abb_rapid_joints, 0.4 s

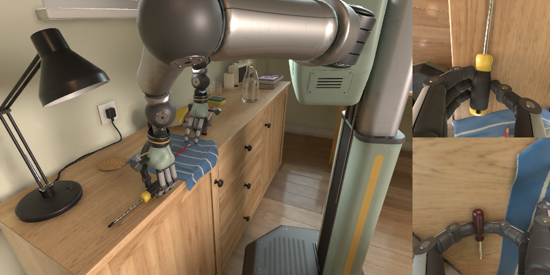R joints 95 33 -114 110 -63 -5 87, 475 -127 226, 4 8 -100, 20 98 9, 9, tips 0 -17 129, 23 90 139, 0 10 130, -23 88 140. L joints 104 53 -124 117 -61 -14 -47, 500 288 249, 22 3 -98, 93 -29 20, 27, tips 0 23 145, 23 -18 146, 0 -22 146, -23 -23 146. Torso joints 691. Base. Camera 192 799 667, 24 -87 -43, -97 -24 -6
T_ROB_R: MoveAbsJ [94.6,33.1,-113.9,110.3,-63.4,-5.1,86.9], vmax, fine, tool0;
T_ROB_R: g_MoveTo 9.4;
T_ROB_R: Set_thumb [0.0,-17.2,129.0];
T_ROB_R: Set_index [23.0,90.1,139.3];
T_ROB_R: Set_middle [0.0,9.8,130.2];
T_ROB_R: Set_ring [-23.0,87.6,140.0];
T_ROB_L: MoveAbsJ [104.4,53.3,-123.9,117.0,-61.4,-14.0,-47.0], vmax, fine, tool0;
T_ROB_L: g_MoveTo 27.3;
T_ROB_L: Set_thumb [0.0,23.0,144.6];
T_ROB_L: Set_index [23.0,-17.8,145.8];
T_ROB_L: Set_middle [0.0,-22.0,146.0];
T_ROB_L: Set_ring [-23.0,-22.9,146.3];
Set_torso [690.5];
Set_base [0.0,0.0,0.0];

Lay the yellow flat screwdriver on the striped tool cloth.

T_ROB_R: MoveAbsJ [94.9,32.5,-113.9,110.2,-64.4,-4.7,87.4], vmax, fine, tool0;
T_ROB_R: g_MoveTo 0.0;
T_ROB_R: Set_thumb [0.0,-12.8,127.0];
T_ROB_R: Set_index [23.0,89.1,140.1];
T_ROB_R: Set_middle [0.0,3.4,127.3];
T_ROB_R: Set_ring [-23.0,80.2,144.3];
T_ROB_L: MoveAbsJ [104.9,53.5,-123.7,117.3,-61.9,-13.7,-46.8], vmax, fine, tool0;
T_ROB_L: g_MoveTo 12.1;
T_ROB_L: Set_thumb [0.0,14.1,141.6];
T_ROB_L: Set_index [23.0,-13.5,144.7];
T_ROB_L: Set_middle [0.0,-17.5,145.1];
T_ROB_L: Set_ring [-23.0,-17.4,145.3];
Set_base [-0.1,0.0,0.0];
